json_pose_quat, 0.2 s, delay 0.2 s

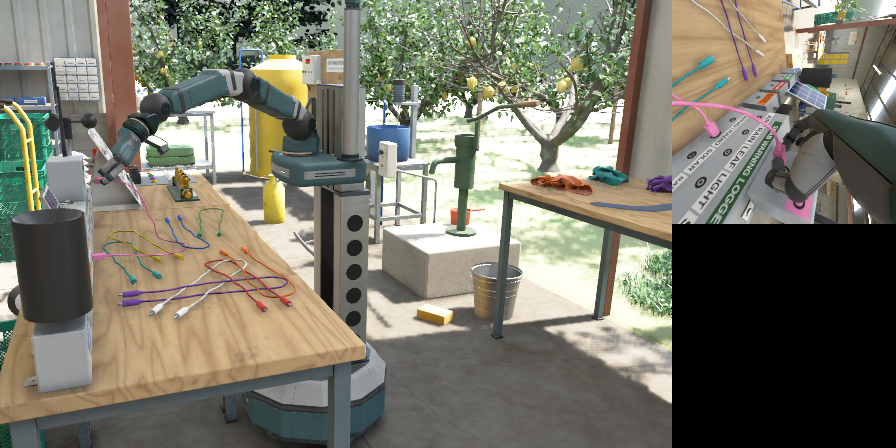R 733 498 218, 71 -12 -69, 11 99 -6, 6, tips 21 32 107, 21 60 108, 6 45 63. Base. Camera 753 1989 482, -37 -89 -25, -92 39 1
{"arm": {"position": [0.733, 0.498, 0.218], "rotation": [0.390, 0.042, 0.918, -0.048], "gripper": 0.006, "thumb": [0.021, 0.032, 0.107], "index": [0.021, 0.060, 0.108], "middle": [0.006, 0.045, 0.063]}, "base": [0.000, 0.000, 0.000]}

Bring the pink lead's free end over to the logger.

{"arm": {"position": [0.737, 0.497, 0.218], "rotation": [0.391, 0.060, 0.918, -0.036], "gripper": 0.000, "thumb": [0.022, 0.045, 0.100], "index": [0.021, 0.047, 0.100]}}
